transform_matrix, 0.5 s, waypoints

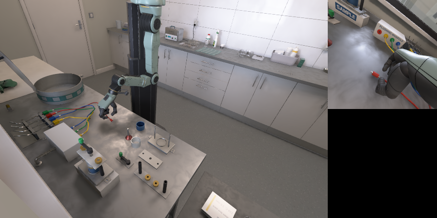R 323 -355 24, 6 3 -100, 43 -90 0, 12, tips 22 34 129, 23 79 131, 7 52 89, -13 49 79. Base. Camera 1231 -344 745, -74 32 -59, 35 94 7
matrix: 0.900 0.432 0.062 0.323 0.431 -0.902 0.035 -0.355 0.071 -0.004 -0.997 0.024; gripper: 0.012; thumb: 0.022 0.034 0.129; index: 0.023 0.079 0.131; middle: 0.007 0.052 0.089; ring: -0.013 0.049 0.079
base: 0.000 0.000 0.000

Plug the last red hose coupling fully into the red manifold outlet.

matrix: 0.902 0.427 0.063 0.331 0.426 -0.904 0.033 -0.351 0.071 -0.003 -0.997 0.002; gripper: 0.013; index: 0.022 0.079 0.131
